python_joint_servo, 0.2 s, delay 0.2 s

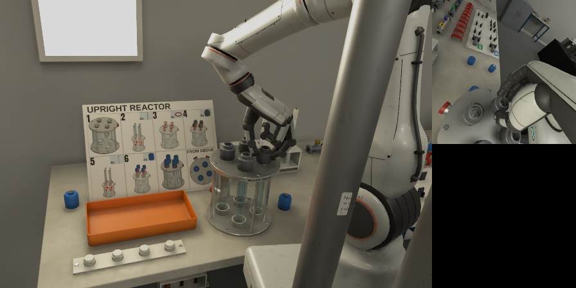R joints -30 4 116 -60 106 107, 433 86 226, 1 0 -100, -23 -97 0, 32, tips 19 39 176, 34 94 178, 8 93 177, -14 58 83, -30 58 75. Torso joints 494. Base. Camera -405 374 642, 89 -16 -42, -15 -99 7
arm.servo_j([-0.523, 0.064, 2.019, -1.047, 1.857, 1.870])
arm.gripper.move(0.032)
arm.move_thumb(0.019, 0.039, 0.176)
arm.move_index(0.034, 0.094, 0.178)
arm.move_middle(0.008, 0.093, 0.177)
arm.move_ring(-0.014, 0.058, 0.083)
arm.move_little(-0.030, 0.058, 0.075)
torso.move(0.494)
base.move(0.000, 0.000, 0.000)

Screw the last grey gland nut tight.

arm.servo_j([-0.341, 0.243, 1.800, -0.866, 2.153, 2.220])
arm.gripper.move(0.018)
arm.move_thumb(0.026, 0.069, 0.167)
arm.move_index(0.032, 0.078, 0.173)
arm.move_middle(0.008, 0.082, 0.173)
arm.move_ring(-0.014, 0.060, 0.080)
arm.move_little(-0.030, 0.059, 0.073)
